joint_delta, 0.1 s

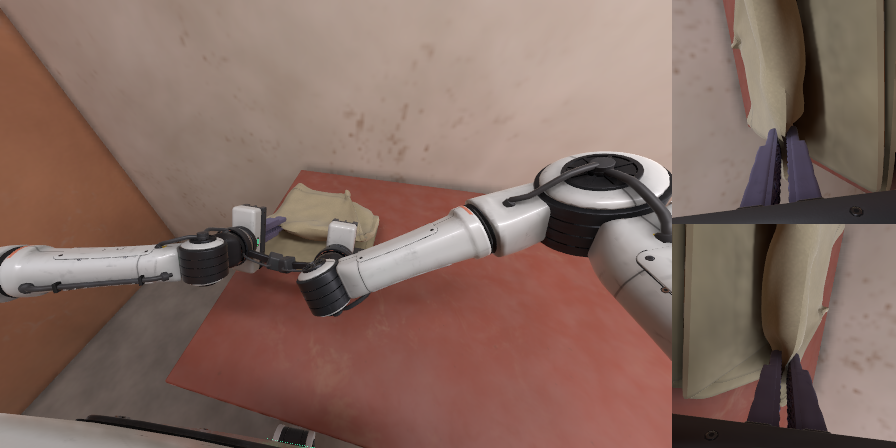R joints 92 -1 -116 104 -148 93 32, 523 30 885, 85 -7 -52, 52 -5 86, 7. L joints 66 61 -91 129 7 -63 -5, 541 214 885, 85 -8 -52, -52 4 -85, 8. Torso joints 324. Base. Head 8 45. Camera 151 11 1296, 70 10 -71, 14 -99 0

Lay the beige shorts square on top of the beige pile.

R502474470505499519542498 L471508489516440492526497 B500500500 E500500
